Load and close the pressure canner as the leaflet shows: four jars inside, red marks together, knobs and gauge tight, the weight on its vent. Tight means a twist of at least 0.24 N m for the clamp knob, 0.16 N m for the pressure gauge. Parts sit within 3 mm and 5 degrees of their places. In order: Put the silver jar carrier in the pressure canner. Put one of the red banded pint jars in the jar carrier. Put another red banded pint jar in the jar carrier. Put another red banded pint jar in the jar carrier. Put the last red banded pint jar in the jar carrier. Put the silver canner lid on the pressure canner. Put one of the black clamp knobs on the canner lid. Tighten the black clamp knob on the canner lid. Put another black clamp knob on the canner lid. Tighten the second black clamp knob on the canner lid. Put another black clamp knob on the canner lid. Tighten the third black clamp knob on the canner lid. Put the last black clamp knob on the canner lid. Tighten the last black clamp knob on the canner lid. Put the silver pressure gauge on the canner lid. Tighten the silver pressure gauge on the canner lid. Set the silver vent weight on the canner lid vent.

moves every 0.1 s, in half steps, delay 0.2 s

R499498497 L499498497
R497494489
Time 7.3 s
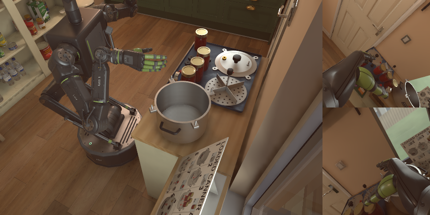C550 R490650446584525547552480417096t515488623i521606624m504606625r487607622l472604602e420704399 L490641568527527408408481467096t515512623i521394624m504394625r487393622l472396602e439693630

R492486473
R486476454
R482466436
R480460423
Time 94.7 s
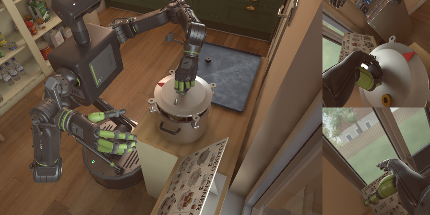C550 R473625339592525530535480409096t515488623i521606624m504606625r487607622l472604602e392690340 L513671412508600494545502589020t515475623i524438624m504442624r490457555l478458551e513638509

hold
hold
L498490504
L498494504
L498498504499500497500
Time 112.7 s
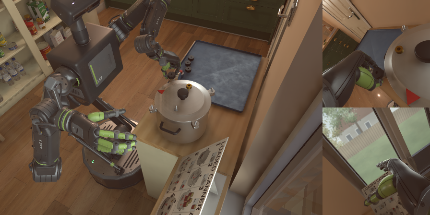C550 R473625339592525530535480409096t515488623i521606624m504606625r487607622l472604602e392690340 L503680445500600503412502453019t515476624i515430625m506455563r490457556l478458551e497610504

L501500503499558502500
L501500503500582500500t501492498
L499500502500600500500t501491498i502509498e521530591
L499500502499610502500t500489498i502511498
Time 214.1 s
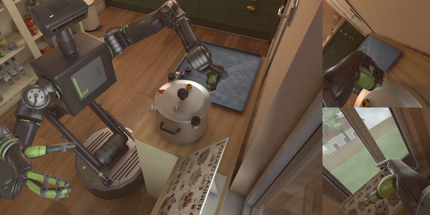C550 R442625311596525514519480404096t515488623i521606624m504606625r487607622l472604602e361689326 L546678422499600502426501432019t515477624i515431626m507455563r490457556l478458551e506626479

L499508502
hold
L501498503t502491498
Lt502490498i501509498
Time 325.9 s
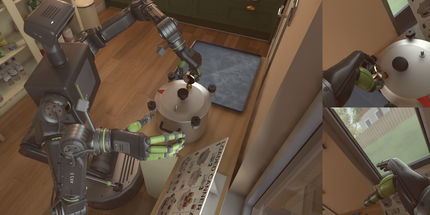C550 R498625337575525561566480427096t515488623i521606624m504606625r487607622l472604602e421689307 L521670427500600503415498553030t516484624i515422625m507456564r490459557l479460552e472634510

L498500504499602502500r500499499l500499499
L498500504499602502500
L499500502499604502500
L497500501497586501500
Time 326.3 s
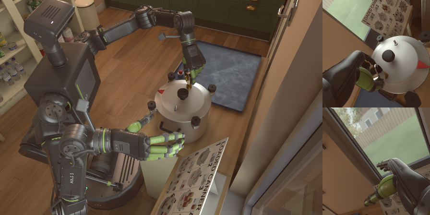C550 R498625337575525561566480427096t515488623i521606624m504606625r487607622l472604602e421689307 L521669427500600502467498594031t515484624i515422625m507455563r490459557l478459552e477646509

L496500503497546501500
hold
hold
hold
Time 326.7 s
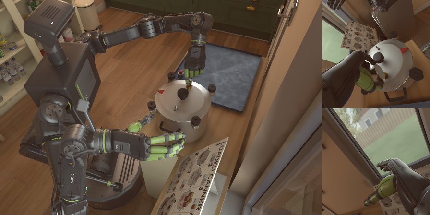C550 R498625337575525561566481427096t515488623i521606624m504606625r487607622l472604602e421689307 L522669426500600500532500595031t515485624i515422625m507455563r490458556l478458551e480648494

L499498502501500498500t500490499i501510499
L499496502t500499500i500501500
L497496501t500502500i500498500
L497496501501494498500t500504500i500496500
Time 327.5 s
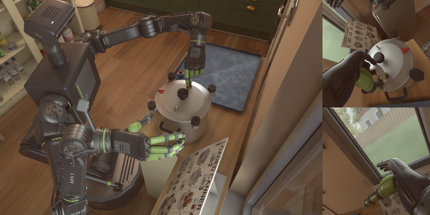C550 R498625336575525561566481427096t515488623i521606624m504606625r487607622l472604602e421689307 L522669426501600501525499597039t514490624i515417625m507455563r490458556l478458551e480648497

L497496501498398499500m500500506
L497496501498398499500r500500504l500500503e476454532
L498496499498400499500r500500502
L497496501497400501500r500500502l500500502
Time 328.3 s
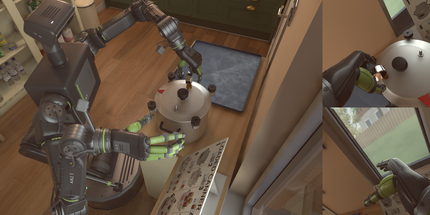C550 R498625337575525561566480427096t515488623i521606624m504606625r487607622l472604602e421689307 L522669426500600502408499540046t515495624i515412625m507456574r490460565l478461559e472632509

L499498502500388500500
L498498504502388501500
L495500504501392503500e496500386
L494502503501400503500
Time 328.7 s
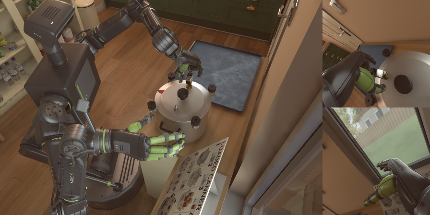C550 R498625337575525561566481427096t515488623i521606624m504606625r487607622l472604602e421689307 L522669427500600501409501460046t515495624i515412625m507456574r490460566l478461559e471625490

L495498502502414501500e487514402
L496500500502450501500
hold
hold
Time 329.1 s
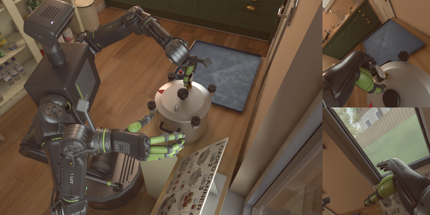C550 R498625337575525561566480427096t515488623i521606624m504606625r487607622l472604602e421689307 L522669427499600502460502408046t515495624i515412625m507456574r490460566l478461559e470626468

hold
L498498504
Li500501500
Lt500489500i500511500
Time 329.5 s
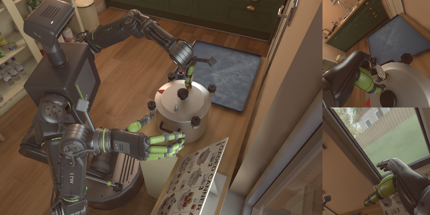C550 R498625337575525561566480427096t515488623i521606624m504606625r487607622l472604602e421689307 L522669427499600503467502406046t515495624i515412625m507456574r490460566l478461559e469627465

L498500504i500511500
L497502505t500490500i500511500
Lt499502500i500501500
L498500504499502502500t500496499i501506499m500500499r500500499l501500499
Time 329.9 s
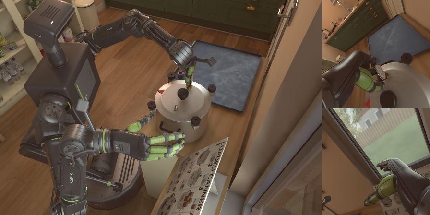C550 R498625337575525561566480427096t515488623i521606624m504606625r487607622l472604602e421689307 L522669427499600503466502406033t515486625i515420626m507456574r490460566l478461559e470627465

Lt500488498i501512498m500500497r500500497l501500497
L498500504500518500500t501484498i502516498
L499498502498542499500m500500497r500500497
L499496502498570499500t501482497i502518497m500500497r500500497l501500498
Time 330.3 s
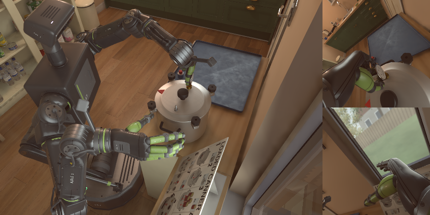C550 R498625337575525561566480427096t515488623i521606624m504606625r487607622l472604602e421689307 L522670427498600502464502407032t515486624i515423625m507456572r490460564l479460557e470627466

L499496502498594499500m500500497l501499498e495470588
L499498502499606502500m500500497r500500497l500500498
L499498502499608502500m500500497l500500498
L499498502497608501500m500500497r500499497l500500498
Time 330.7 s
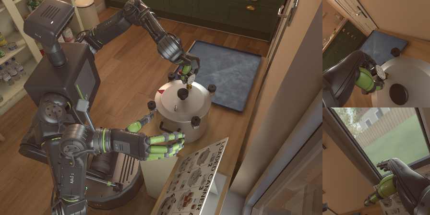C550 R498625337575525561566480427096t515488623i521606624m504606625r487607622l472604602e421689307 L522670427499600503419501442031t515486624i515423625m507456568r490460561l479460555e470622480

L497498501497608501500
L497498501497608501500m500500497l500499498
L496498503499608502500m500499498r499499498
L498498504500606500500e510554544
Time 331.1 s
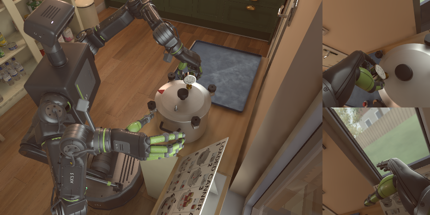C550 R498625337575525561566480427096t515488623i521606624m504606625r487607622l472604602e421689307 L522670427500600503402499519031t516485624i515423625m507456565r490459558l479460553e471626502

L498500504500602500500
L496500503499600502500r500498499l500499499e528570495
L498500504501602503500e533572468
L498500504501604503500
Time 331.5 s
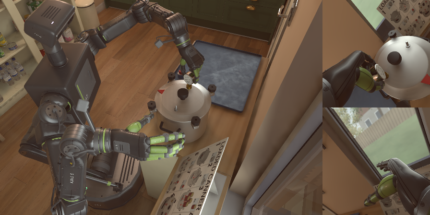C550 R498625337575525561566480427096t515488623i521606624m504606625r487607622l472604602e421689307 L522670427501600502444499583031t516485624i515422625m507455563r490458556l478459551e473638512

L496500503501608503500
L496500503499596502500
L496500503498558499500
hold
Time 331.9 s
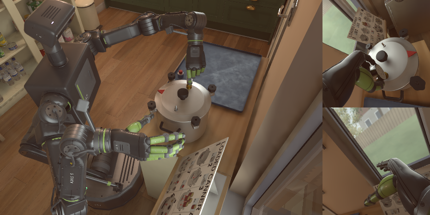C550 R498625337575525561566481427096t515488623i521606624m504606625r487607622l472604602e421689307 L522669426500600501518499598031t516485624i515423625m507455563r490457556l478458550e479649501

hold
L496500503502500501500
hold
hold
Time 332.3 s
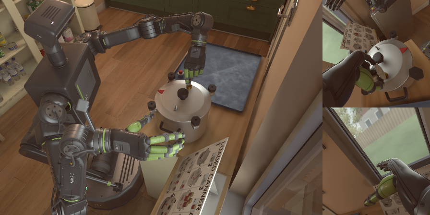C550 R498625337575525561566480427096t515488623i521606624m504606625r487607622l472604602e421689307 L522669426500600500533500594031t515485624i515423625m507455563r490457555l478458550e480649494

L498498504t501488499i502512499
L498496504501498498500t500497500i500503500
L499496502t500502500i500499500
L499496502499494497500t500503500i500497500
L499496502499472497500t500506500i500494500m500500501r500501501l500500501
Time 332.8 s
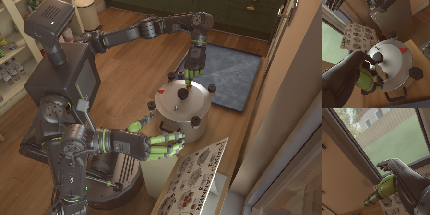C550 R498625337575525561566480427096t515488623i521606624m504606625r487607622l472604602e421689307 L522669426500600500533500594032t515486624i515422626m507455563r490457556l478458550e480649494

L498496504500446500500t500509500i500490500m500501505r500502504l500502504e493498555
L498498504500422500500t500506500i500493500m500502507l501503504
L499496502498404499500t500502500m500501507r500502506l500501504
L497496501498398499500m500500506r500500504l501500502e475468555
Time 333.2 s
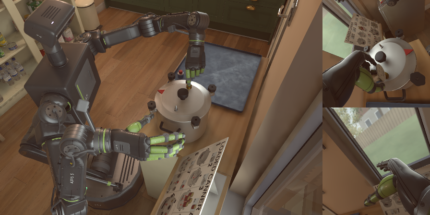C550 R498625337575525561566481427096t515488623i521606624m504606625r487607622l472604602e421689307 L522669426501600501513499599042t515492624i515415626m507456565r490458557l478459552e480649500

L497496501498398499500r500500504l501500502
L497496501498400499500r500500502l500500502
L498496499498400499500r500500502l500500502
L497496501497396501500m500500501r500500502l500500502e491444461
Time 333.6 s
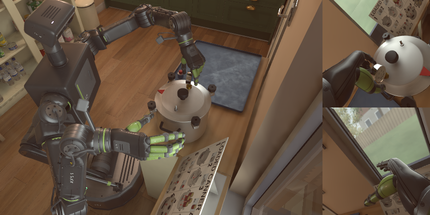C550 R498625337575525561566480427096t515488623i521606624m504606625r487607622l472604602e421689307 L522669427501600502443499582045t515494624i515412626m507457573r490459563l479460556e475642512

L499496502497392501500
L499496502500390500500
L497500501500388500500l501500501e499464402
L497498501502388501500
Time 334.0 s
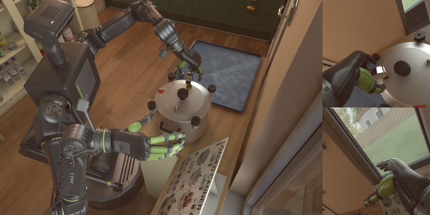C550 R498625337575525561566480427096t515488623i521606624m504606625r487607622l472604602e421689307 L522669427500600501402500519045t515494624i515412626m507457574r490459565l478460558e473631505

L496498503502390501500e491482386
L495500502502394501500e482482386
L496498503502404501500
L496498503502416501500e484514403
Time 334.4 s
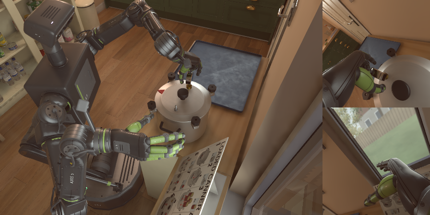C550 R498625337575525561566480427096t515488623i521606624m504606625r487607622l472604602e421689307 L522669427500600502420501440045t515494624i515412626m507457574r490459566l479461559e472626483

L496502503499446502500
hold
L495498504500498500500
L497498505
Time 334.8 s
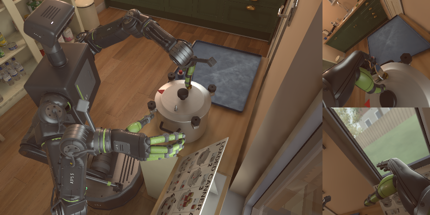C550 R498626336575525561566481427096t515488623i521606624m504606625r487607622l472604602e421689307 L522669427499600502468502405045t515494624i515412626m507457574r490459566l479460559e469626465

hold
hold
hold
hold
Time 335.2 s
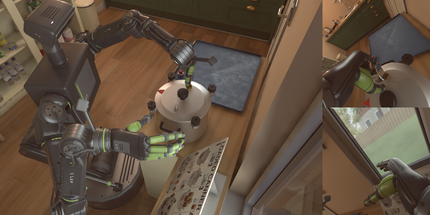C550 R498625337575525561566480427096t515488623i521606624m504606625r487607622l472604602e421689307 L522669427499600502469502405045t515494624i515412626m507457574r490459566l479460559e469627464

hold
L498500504t500489500i500510500
L498502504t500488500i500511500
L498502504500502500500t500489500i500511500
L497502505t501500500i500501500
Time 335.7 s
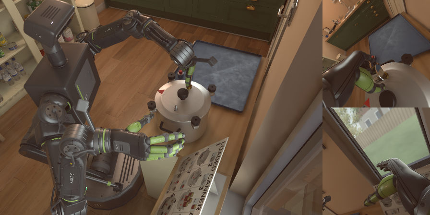C550 R498625337575525561566480427096t515488623i521606624m504606625r487607622l472604602e421689307 L522670427499600502469502405037t515489624i515417626m507457574r490459566l479460559e469627464

Lt501494499i501506499m500500499r500500499l500500499
L498502504500504500500t501486498i502512498m500500497r500500497l500500497
L498502504499526502500t501483498i502514498e506498526
L499498502500554500500t500480497i501516497m500500497r500500497l501500497
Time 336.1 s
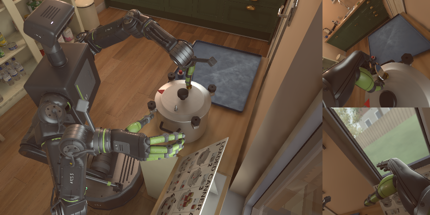C550 R498625337575525561566480427096t515488623i521606624m504606625r487607622l472604602e421689307 L522670427499600502468502405032t515486624i515422625m507457573r490459565l479460559e469627465

L499498502500582500500i501517497m500500497r500500497
L499498502498602499500m500500497l500499498
L498498504497608501500m500500497r500500497l500500498
L498498504499610502500
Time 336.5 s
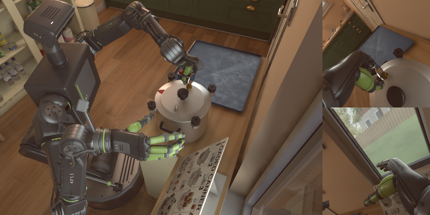C550 R498625337575525561566480427096t515488623i521606624m504606625r487607622l472604602e421689307 L522670427498600503435501424031t515485624i514423625m507456569r490459562l479460555e470624476

L499498502500610500500m500500497r500499497l500499498
L499498502498610499500
L498500504497608501500
L498500504499606502500m500499498r499499498l500499498e505548557
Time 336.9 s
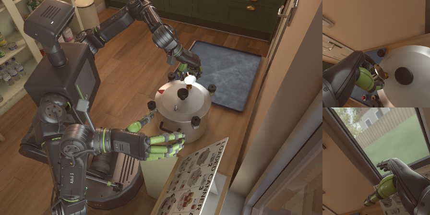C550 R498625337575525561566480427096t515488623i521606624m504606625r487607622l472604602e421689307 L522670427500600503400499506031t515485624i514423625m507456565r490459558l479459553e471626499

L499500502499604502500
L499500502499602502500
L500500504499602502500
L498500504499602502500
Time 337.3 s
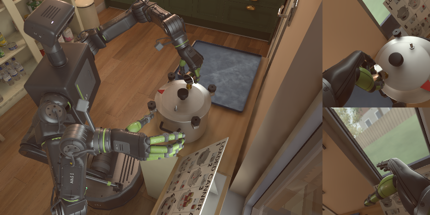C550 R498625337575525561566480427096t515488623i521606624m504606625r487607622l472604602e421689307 L521670427500600503434498575031t515484624i514422625m507455563r490458556l478458551e473637512

L498500504499602502500
L498500504499604502500t499482497i503518497r500499500
L497500501499586502500
L497500501499544502500
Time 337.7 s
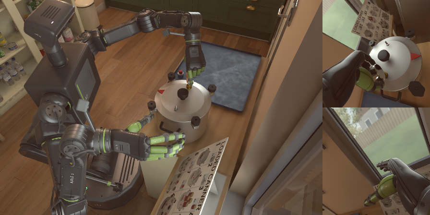C550 R498625337575525561566481427096t515488623i521606624m504606625r487607622l472604602e421689307 L522670427501600501504499600031t516484624i514422625m507455563r490458556l478458551e478647505

L496500503500512500500
L496500503501502498500
hold
hold
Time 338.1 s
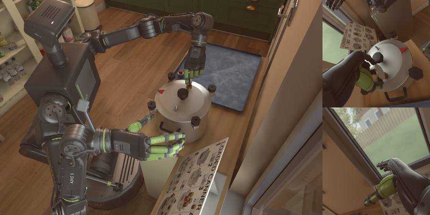C550 R498625337575525561566480427096t515488623i521606624m504606625r487607622l472604602e421689307 L522670427500600500533500594031t514484624i515422625m507455563r490457556l478458551e480648494

L499498502t501490499i501510499
Lt500499500i500501500
L497496501501498498500t500502500i500498500
L497496501499494497500t500504500i500496500
L499496502498472499500t500509500i500491500m500501502r500501502l500501501
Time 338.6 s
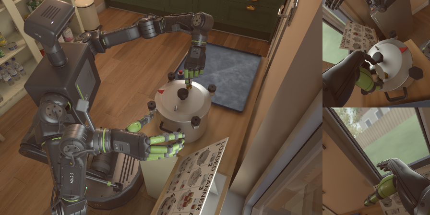C550 R498625337575525561566480427096t515488623i521606624m504606625r487607622l472604602e421689307 L522670426500600501533499594032t514485624i516422625m507455563r490457556l478458551e480648494

L498496504500448500500t501509500m500501506r500500504l500502504
L498496504500422500500t501505500r500501503l501502506e482488570
L499496502498406499500t501501500m500500506r500502506l500500504
L497496501498400499500m499500506l500500502
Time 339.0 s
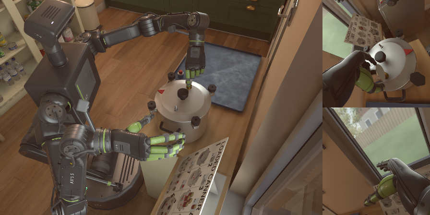C550 R498625337575525561566481427096t515488623i521606624m504606625r487607622l472604602e421689307 L522669426501600501513499599044t514494624i515413625m507456565r490458558l478459552e479648500

L497496501498400499500r500501505l500500502
L499496502498402499500r500500502e478446511
L499496502498402499500m500500501r500500502
L497496501498398499500l501500501
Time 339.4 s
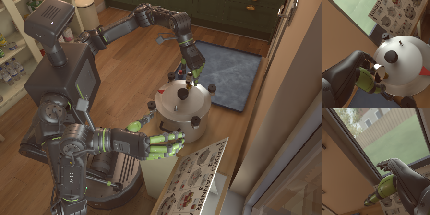C550 R498625337575525561566480427096t515488623i521606624m504606625r487607622l472604602e421689307 L522670426501600502452498588045t515495624i515412625m506457572r490460563l478460556e475642512

L497498501498394499500
L499498502500392500500l500500501e495452420
L499496502500390500500
L497496501500390500500l500501501
